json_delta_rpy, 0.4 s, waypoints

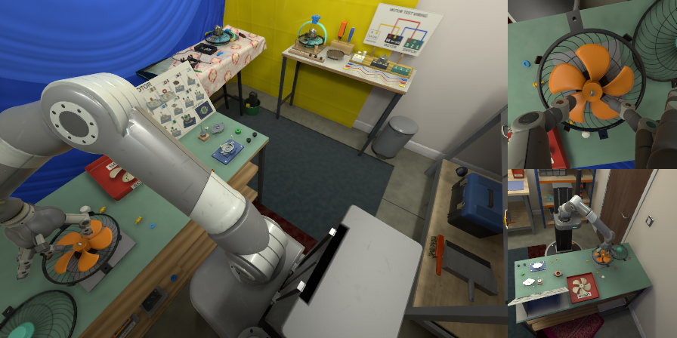R 561 322 135, 0 2 -100, 16 99 2, 56, tips 0 -41 176, 30 125 157, 0 39 178, -30 121 160. Base. Camera -14 100 777, 37 -46 -81, -78 -63 0

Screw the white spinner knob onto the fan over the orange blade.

{"arm": {"position": {"x": 0.2, "y": 0.3, "z": 2.3}, "rotation": {"roll": -0.1, "pitch": 0.1, "yaw": 0.0}, "thumb": {"thumb_x": 0.0, "thumb_y": -0.3, "thumb_z": 0.0}, "index": {"index_x": 0.0, "index_y": 0.3, "index_z": -0.3}, "middle": {"middle_x": 0.0, "middle_y": 0.1, "middle_z": -0.1}, "ring": {"ring_x": 0.0, "ring_y": 3.7, "ring_z": -3.6}}}
